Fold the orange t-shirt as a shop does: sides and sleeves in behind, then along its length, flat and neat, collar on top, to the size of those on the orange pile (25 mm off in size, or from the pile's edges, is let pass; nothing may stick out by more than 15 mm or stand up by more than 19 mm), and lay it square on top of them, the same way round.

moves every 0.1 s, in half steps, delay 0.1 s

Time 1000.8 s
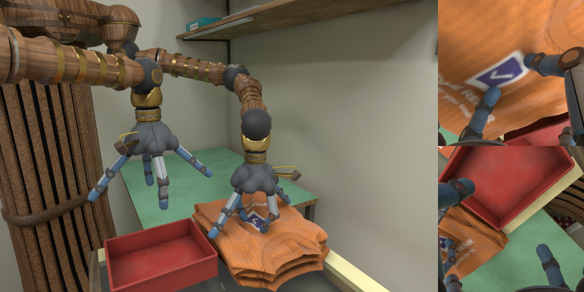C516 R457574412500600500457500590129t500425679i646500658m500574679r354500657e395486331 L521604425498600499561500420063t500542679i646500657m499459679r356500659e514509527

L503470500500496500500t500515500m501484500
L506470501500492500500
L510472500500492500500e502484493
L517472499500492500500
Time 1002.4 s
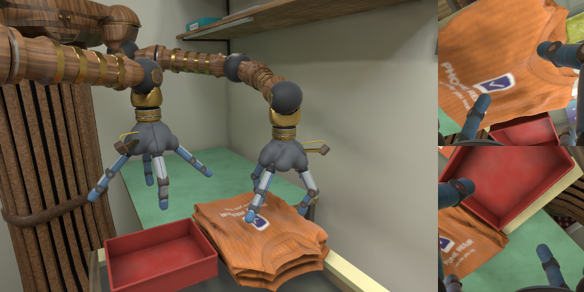C516 R457574412500600500457500590129t500425679i646500658m500574679r354500657e395486331 L539589421500600500573500432099t500560679i646500657m500441679r356500659e515500522

hold
L501494507500496500500t500505500m500494500
L503490516500492500500t500511500m500489500
L505488522500490500500t500514500m500486500
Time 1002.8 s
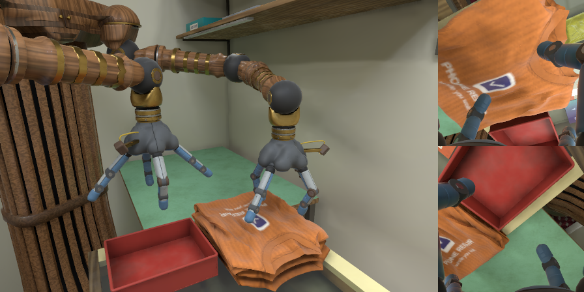C516 R457574412500600500457500590129t500425679i646500658m500574679r354500657e395486331 L539588421500600500575500434105t500562679i646500657m500438679r356500659e516500523

L505488525500490500500
L504486527500488500500
L504484527500488500500
L506484529500488500500
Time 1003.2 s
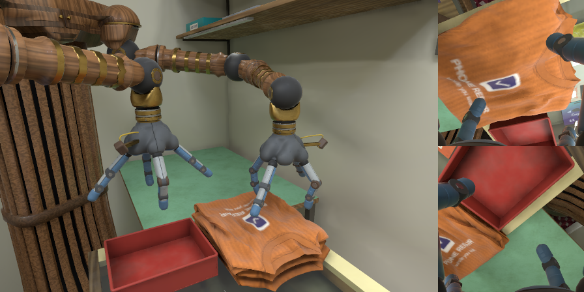C516 R457574412500600500457500590129t500425679i646500658m500574679r354500657e395486331 L540586427500600500580500440128t500574679i646500657m500426679r356500659e516499529

L506484529500486500500
L506484526500486500500
L506486523500488500500e502488509
L504488520501492502500e501490507
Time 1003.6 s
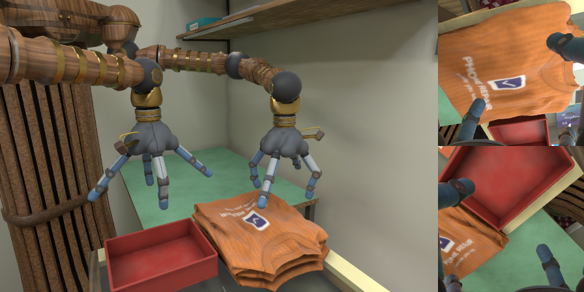C516 R457574412500600500457500590129t500425679i646500658m500574679r354500657e395486331 L542583432500600500586499449129t500574679i646500657m500426679r356500659e517497534

L501490517501494502500
L500494510500496500500
hold
hold
